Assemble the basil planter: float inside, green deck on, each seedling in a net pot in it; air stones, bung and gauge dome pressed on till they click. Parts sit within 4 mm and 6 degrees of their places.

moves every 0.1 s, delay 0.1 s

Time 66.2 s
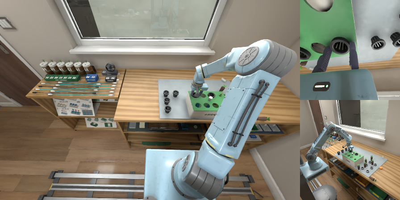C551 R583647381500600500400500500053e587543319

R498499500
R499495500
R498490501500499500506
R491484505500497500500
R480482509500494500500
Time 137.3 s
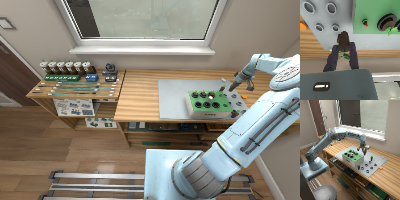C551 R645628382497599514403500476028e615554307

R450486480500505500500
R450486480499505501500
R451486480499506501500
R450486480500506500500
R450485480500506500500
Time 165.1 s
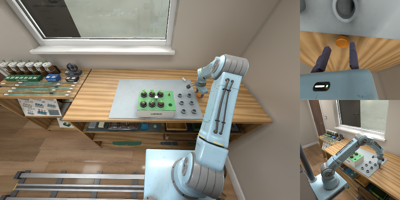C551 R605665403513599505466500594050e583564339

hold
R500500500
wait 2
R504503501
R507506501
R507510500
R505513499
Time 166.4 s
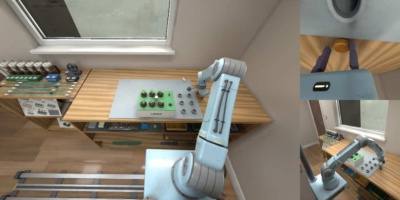C551 R608671403513599505466500594050e585568341

hold
R500500500
hold
hold
hold
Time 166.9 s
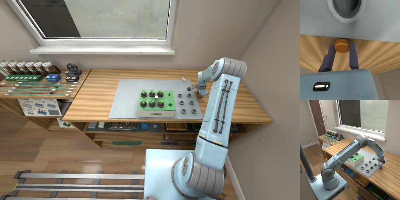C551 R608671403513599505466500594036e585568341

hold
R500500500500500500490
hold
hold
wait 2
R500494500
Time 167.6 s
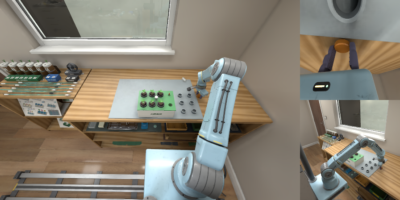C551 R608671403513599505466500594036e585568341

R499488500
R497478498500501500500
R493469496500503500500
R483465489500507500500
R472467483500511500500
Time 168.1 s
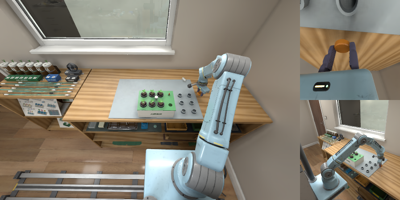C551 R606660401514599505469500595036e583561338

R463475477499514500500
R459482474499515500500e472473484
R458486474499516500500
R457486473500517500500
R456486473500517500500
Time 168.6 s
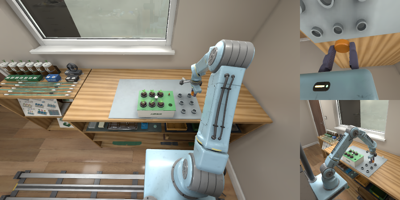C551 R585648388514599501496500600036e568546329

R457486473499516500500
R458487473499516501500
R457486473500517500500
R457486474500517500500
R458487474499516500500
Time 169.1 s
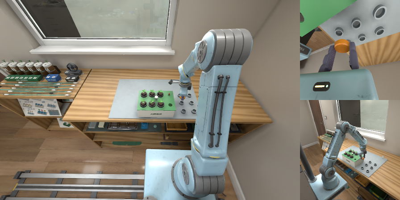C551 R561641373514599497528499596036e552535317

R463489476499514500500
R468491480499512500500e489491484
R477500486500509500500
R486508491500506500500
R493509496
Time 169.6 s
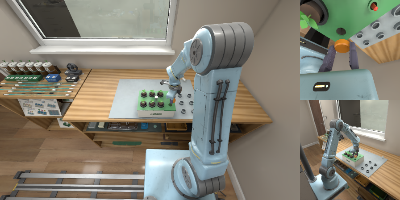C551 R544638363513599494549499587036e543530308

R498506499
R500503500
hold
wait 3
R500504501
R500509502
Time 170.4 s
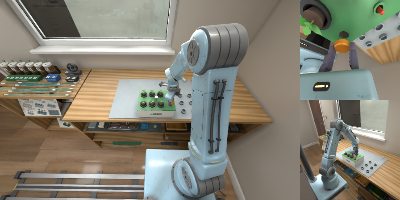C551 R543640362512599493550500587036e542531310

R500512502
R500512501
R500511500
R500509500
R500508500
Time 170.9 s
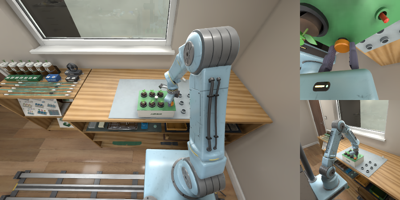C551 R543646362512599493550500587036e541533314

R501508500
R500508500
R500509500
hold
hold
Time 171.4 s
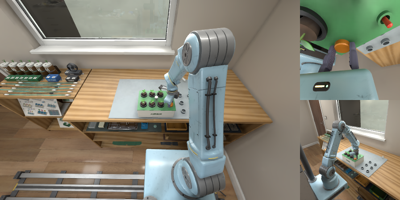C551 R543648363512599493550500587036e540534316

R501505500
R501502500
R501501500
hold
hold
R501501500500500500510
